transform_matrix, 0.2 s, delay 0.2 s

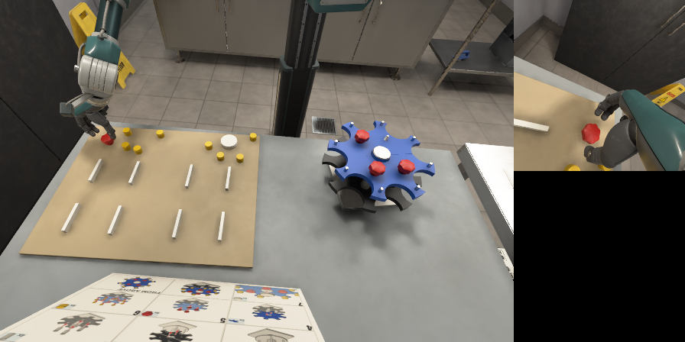R 206 -695 54, 5 7 -100, -48 -87 -9, 52, tips 15 13 124, 24 80 125, 7 80 125, -10 40 66, -22 39 60. Base. Camera 808 -357 611, -58 13 -81, 17 98 4
matrix: 0.874 -0.484 0.049 0.206 -0.486 -0.871 0.075 -0.695 0.006 -0.089 -0.996 0.054; gripper: 0.052; thumb: 0.015 0.013 0.124; index: 0.024 0.080 0.125; middle: 0.007 0.080 0.125; ring: -0.010 0.040 0.066; little: -0.022 0.039 0.060
base: 0.000 0.000 0.000

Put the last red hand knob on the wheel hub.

matrix: 0.874 -0.484 0.048 0.205 -0.486 -0.871 0.075 -0.693 0.006 -0.089 -0.996 0.034; gripper: 0.036; thumb: 0.015 0.021 0.124; index: 0.024 0.072 0.125; middle: 0.007 0.071 0.125; ring: -0.010 0.040 0.065; little: -0.021 0.039 0.060
